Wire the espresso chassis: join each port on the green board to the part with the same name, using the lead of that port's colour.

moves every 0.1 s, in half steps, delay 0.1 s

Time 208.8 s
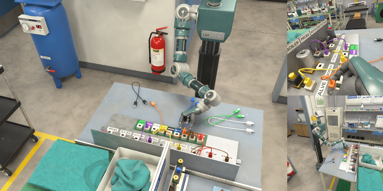C543 R538778482475572435406499535005t516533624i516561625m507545563r490543556l478542551e539751578

R501510501
R501512501
R503512500
R503512500
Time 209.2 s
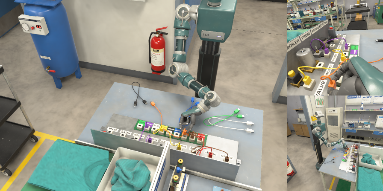C543 R538780483475572435406497533005t516533624i516561625m507545563r490543556l478542551e538751579

R503512503
R503508503
hold
hold
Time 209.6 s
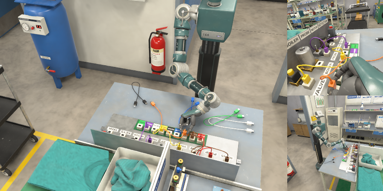C543 R538781483475571435406497534005t516533624i516561625m507545563r490543556l478542551e539751579

R503510500t502517494i503484494e497496494
R503516500503500503500t503528488i505473488m500500501r500500501l500500501e496494493
R504522502t504535483i507467483e499496493
R506524503503500503500i506467482
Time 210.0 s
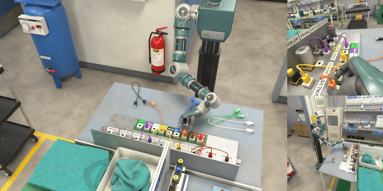C543 R538782482474571435406497533004t517534624i516561625m507545563r490543556l478542551e538750578

R506524503504500502500i507466482m500500499r500500499l501500499
R506526503504500502500t502534483i507466482e502496496
R506530503504500502500
R506532503504500502500
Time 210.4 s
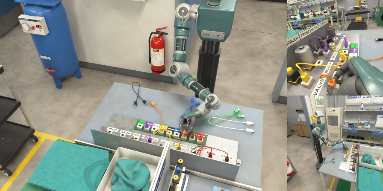C543 R539783483472571435406494534003t518535623i516561625m507545563r490543556l478542551e538750577

R506534503
R504532502e499498496
R503532503
hold
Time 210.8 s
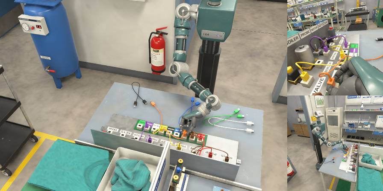C543 R539785483471570435406493534002t521537623i516562625m507545563r490543556l478542551e538749577

hold
hold
R504522504504500499500
hold
R503520503
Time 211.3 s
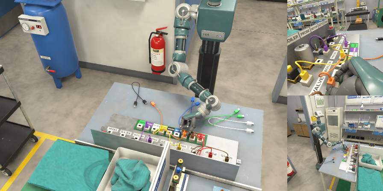C543 R539785483471570435406492533002t522537623i516562625m507545563r490543556l478542551e537749576

R501506501
R501494499
R501488499
R503486500
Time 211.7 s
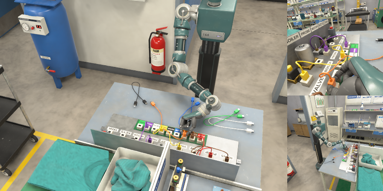C543 R539785483471572436406492533002t520536623i515562625m507545563r490543556l478542551e537749576

hold
Rt502532483
hold
R503490503
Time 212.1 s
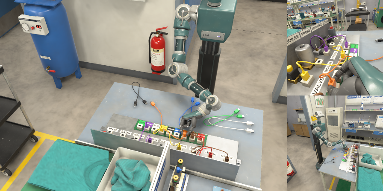C543 R539784482472572437406492533002t518536623i515562625m507545563r490543556l478542551e537749576

R503498503500500500500
hold
hold
Rt504533483
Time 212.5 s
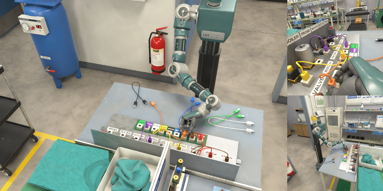C543 R539784482472572437406493533002t518536623i515562625m507545563r490543556l478542551e537749576

R501498501
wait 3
Rt503531484i507466483
Rt501516494i503483494
Rt500499500i500500501
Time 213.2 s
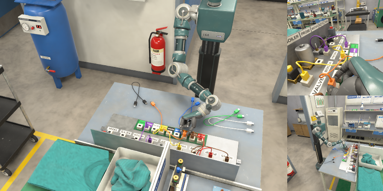C543 R539784482472572437406493533002t519536623i515562625m507545563r490543556l478542551e537749576

Ri500501500
Rt500498500i500501500
Rt500499500i500501499
Rt500498500i500503500
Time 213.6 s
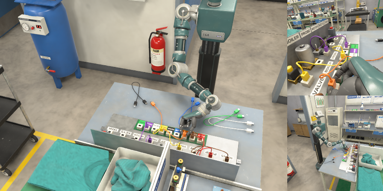C543 R539784482472572437406493533007t519533623i515565626m507545563r490543556l478542551e537749576

Rt499493500i500504499m500500502r500499502l500499501
Rt498493501i500503500m500498507r500498506l500498505
Rt497494501i500501500m500498508r500499505l500499504
Rt497495501m500499507r500499503l501499506
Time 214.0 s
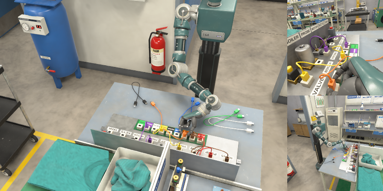C543 R539784482472572437406493534012t517529623i515569625m507543567r490541560l478540554e537749576

R504492504t497496501i500499500m500501504r500498503
R505480509t498496501m500501503r500498504l501499504
R508462515499500501500r500499503l500500502
R509448519t500499500m500500502r500500502l500500501
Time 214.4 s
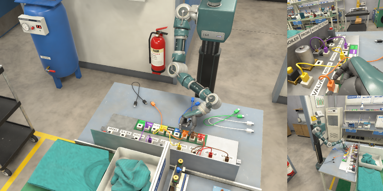C543 R539782483472572437406493533016t514525625i515568625m507543573r490539564l479539559e536749576

R510432523t501501500r500501501
R510416526r500501501e481490493
R509410524
R508418520
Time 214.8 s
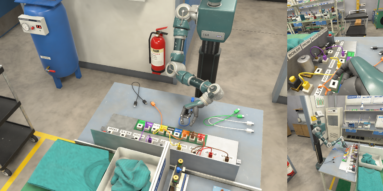C543 R541765488472572436406493533016t515525625i515568625m507543574r490540566l479539559e532748576

R506444513t500501500e505496493
R504474504
hold
hold
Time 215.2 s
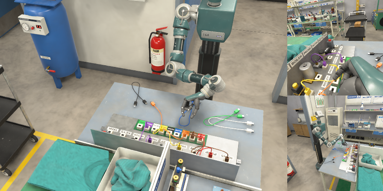C543 R542758490472572436406493533015t515526625i515568625m507543574r490540566l479539559e533747576

hold
B500503500
B500511500
B500522500
B500534500
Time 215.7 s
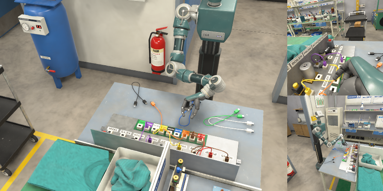C543 R542758490472572436406493533015t515526625i515568625m507543574r490540566l479539559e534747575

R508498500 B500545500
B500553500
B500560500
B500564501
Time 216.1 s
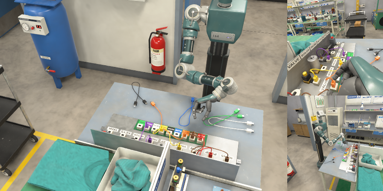C543 R559758484472572436406492533015t515526625i515568625m507543574r490540566l479539559e550747569

B500566501
B500566500
B500565500
B499562500
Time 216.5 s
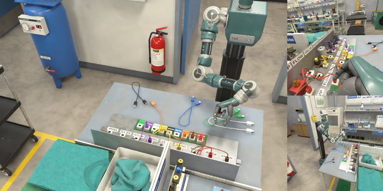C543 R587758474472572436406492533015t515526625i515568625m507543574r490540566l479539559e581747559

B499556500
B500548500
B500539500
B500529500
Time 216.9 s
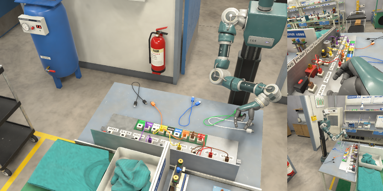C543 R607758468471572436406492533015t515526625i515568625m507543574r490540566l479539559e597747553

B500518500
B500508500
hold
hold
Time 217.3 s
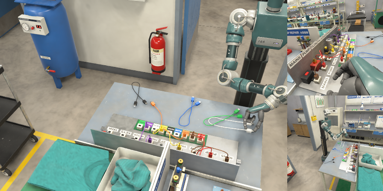C543 R615758464471572436406492533015t515526625i515568625m507543574r490540566l479539559e606747550

hold
hold
hold
hold
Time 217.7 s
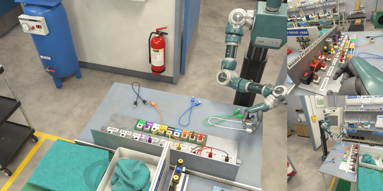C543 R614758465472572436406493533015t515526625i515568625m507543574r490540566l479539559e605747551

hold
hold
R484502515493492504500t500497500i500503500
R462508532483484508500t500495500i500504500
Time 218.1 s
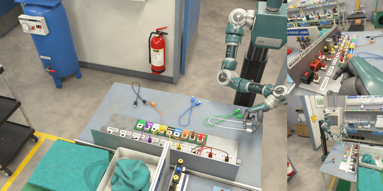C543 R615758465472571436406493533015t515526625i515568625m507543574r490540566l479539559e605747550

R426516556474472507500e404540611
R406518572474462504500e378530648
R394514580494458511500e362498646
R397510577517460519500e365462619
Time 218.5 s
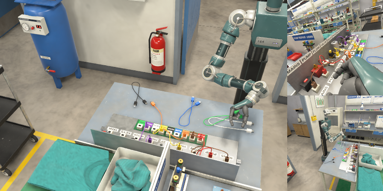C543 R599761476485560421401492513022t515521625i515572625m507543574r490540566l479539559e588753570

R400512569539468522500e382440590
R402512567547476519500e399430573
R402512567553482517500e415428561
R402514567554486515500e427428553
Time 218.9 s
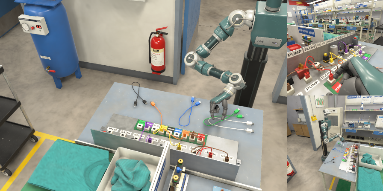C543 R579764491491577437403479488022t515521625i515572625m507543574r490540566l479539559e564743591

R402514567556490514500e438428545
R400514566556492514500e449430538
R400514566557492516500e457434533
R403518566557492516500e466440528
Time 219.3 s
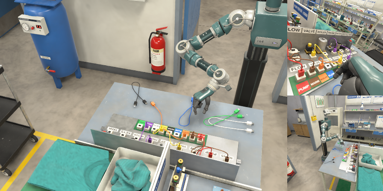C543 R557768506487595470407478472022t515521625i515572625m507543574r490540566l479539559e550729600

R403520566557492516500
R403522566554494515500
R402522564554494515500
R402522564556492517500
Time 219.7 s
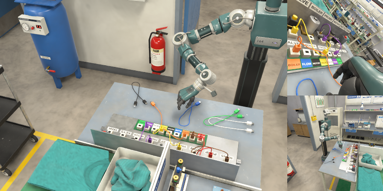C543 R534773522476596512411483457022t515521625i515572625m507543574r490540566l479539559e544717606

R403526566557490516500
R405530567556490514500
R406532566554490515500
R408534565550490517500e497494497
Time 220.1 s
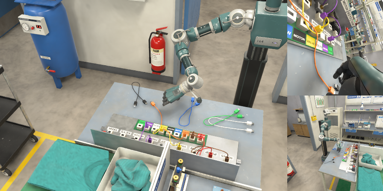C543 R516777535466584542415492448022t515521625i515572625m507543574r490540566l479539559e543714607

R419534557539492513500
R435530548526494508500
R457526533513496505500
R475522520
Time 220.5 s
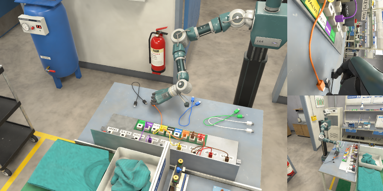C543 R499784547457568560419500442022t515521625i515572625m507543574r490540566l479539559e543713608

R491512511
R500504503500500500500
R503498500
hold
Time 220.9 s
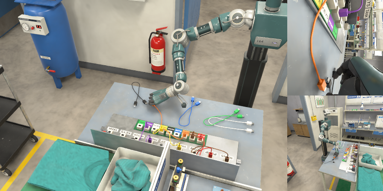C543 R497786549457567560419500442022t515521625i515572625m507543574r490540566l479539559e543714608

R504500502501502501500
R504508502507506507500
R506516500514510512500t500503500i500499500
R507524499512508511500t500502500i500498500
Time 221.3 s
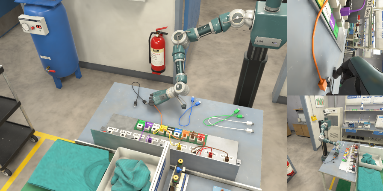C543 R497787549457564563417499444022t515521625i515572625m507543574r490540566l479539559e543715607

R506526500
R503522503
R503516503t500502500i500498500
R503510500t500505499i500496499
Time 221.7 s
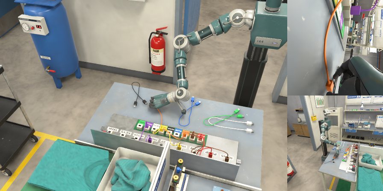C543 R498792549456560567416499446019t515523625i515570625m507543574r490540566l479539559e546720602

R503506500t500502500i500498500
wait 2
Rt500503500i500498500
Rt500505500i500495500
R501498501t500506500i500495500
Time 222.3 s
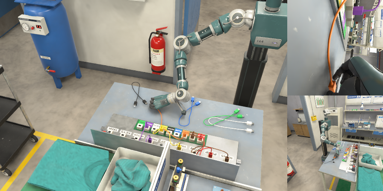C543 R498793549456560567416499446015t515526625i515568625m507543574r490540566l479539559e546721602

Rt500505500i500495500
Rt500505500i500495500
Rt500505500i500495500
Rt500503499i500497499
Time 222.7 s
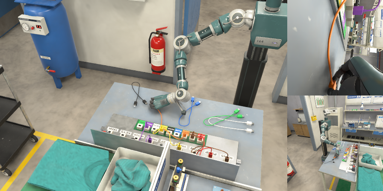C543 R498793549456560567416499446006t515532625i515563626m507543574r490540566l479539559e546721602

Rt501507497i501493497m500500499r500500499l500500499
Rt501512496i502488496m500500497r500500497l501500497
Rt501513496i502487496
Ri502488496m500500497r500500497
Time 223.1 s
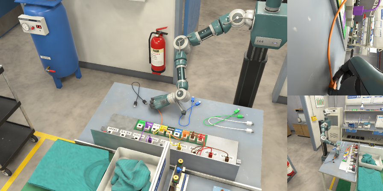C543 R498793549456560567416499446004t515533624i515561625m507543572r490540564l479539557e546721602

Rt501513496m500500497r500500497l501500498
Rm500500497l500500498
Rm500500497r500500497l500500498
Rm500500497l500500498
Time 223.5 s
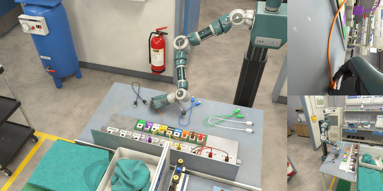C543 R498793549456560567416499446004t515533624i516561625m507544569r490540561l479539555e546721602

R503494500i502488496m500500497r500501497l500501498
R506474495
R511448488t501514496i502487496m500500497l500501498
R520412471497502497500r500501499
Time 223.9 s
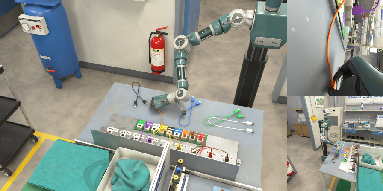C543 R498792548456560567416499446004t515533624i516561625m507544566r490541558l479540553e546721602

R528384456493502493500m500501498l500501499e483462494
R534372442486502491500r499501499l500501499e484458488
R537374437481502488500
R542380433475504485500
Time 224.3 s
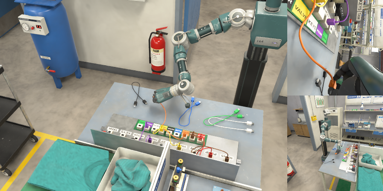C543 R503771540459565564415500447004t515533624i515561625m507544563r490542557l478541551e543714601

R543384429473506482500r500502499
R548388425468506480500
R549392420464506478500
R548396419460508480500
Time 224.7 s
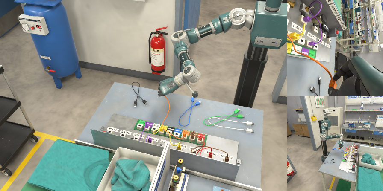C543 R512749524470581551413500450005t515533624i515561625m507545563r490543556l478542551e542710595

R548400416457508477500e506486444
R551406413454508476500
R551410411450510475500
R551418408446512476500
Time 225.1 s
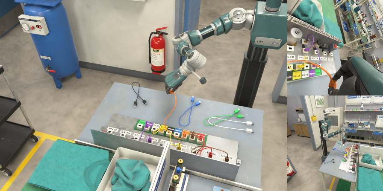C543 R522729506487596526411500455005t515533624i515561625m507545563r490543556l478542551e543707584

R553426404442514474500
R552442399437518476500
R546462399436520477500
R532494419446518482500
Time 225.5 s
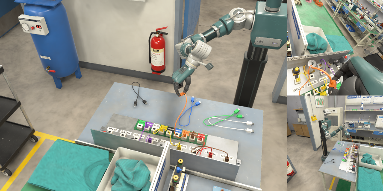C543 R533714484505599487407500464005t515533624i515561625m507545563r490543556l478542551e548709571

R518524443460518488500
R499560466469522493500e515548513
R486592478475528496500e516554523
R472616493479536498500e518560529
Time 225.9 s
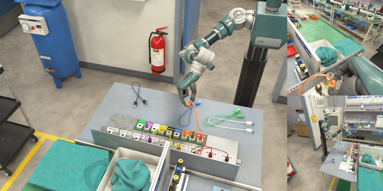C543 R537718469510589456402500478005t515533624i515561625m507545563r490543556l478542551e553717569

R463628501483540499500e524562527
R453630508486542499500e526556520
R444626510487542501500e529548511
R436622507486542502500e533542497
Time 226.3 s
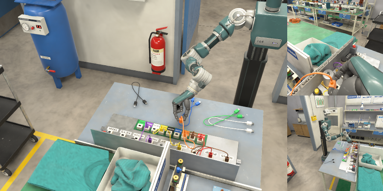C543 R528743468498583444400500504004t515533624i515561625m507545563r490543556l478542551e557729574

R432616502484542503500e535534482
R441602497487534504500e534522472
R455584492491522502500e530512468
R475560493496512501500e521504473
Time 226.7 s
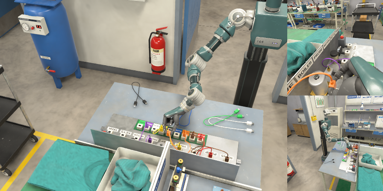C543 R514767468480577439405500531004t515533624i515561625m507545563r490543556l478542551e564736572

R489540497499504501500
R497516500t502513496i502486495
hold
hold
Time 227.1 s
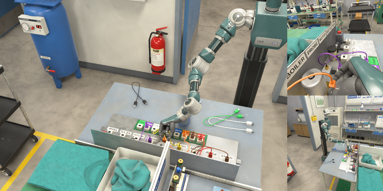C543 R510777467477576439407500536005t515533624i515561625m507545563r490543556l478542551e567737569

hold
hold
R503496500
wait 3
R501506501
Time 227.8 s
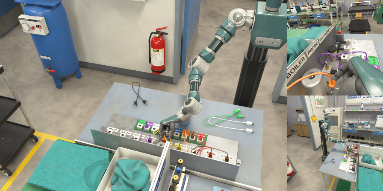C543 R510776467477576439407500536005t515533624i515561625m507545563r490543556l478542551e567737568

R501514504500502500500t502514495
R501518504
R503516503
R503512503
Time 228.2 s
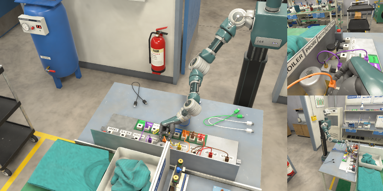C543 R510779468476576439407500536004t515533624i515561625m507545563r490543556l478542551e567737568

R503510503
R501510501
R501510501
R503508503
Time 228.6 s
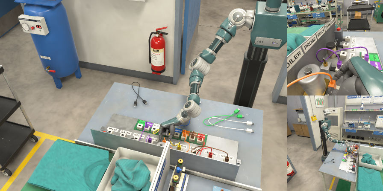C543 R510782468476575439407500536004t516533624i515561625m507545563r490543556l478542551e568738568

hold
R504504502501500499500
hold
hold
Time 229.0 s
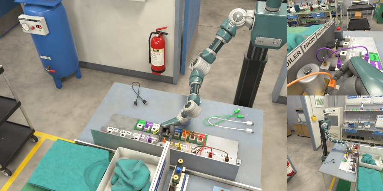C543 R510782468477576439407500536004t516533624i515561625m507545563r490543556l478542551e568738568

R504510502501500504500t501518494i503482493
R507518502502500509500t502529488i505471487r500499501l501500501
R508524503502500509500t503536482i507465481
R508524503t503536482
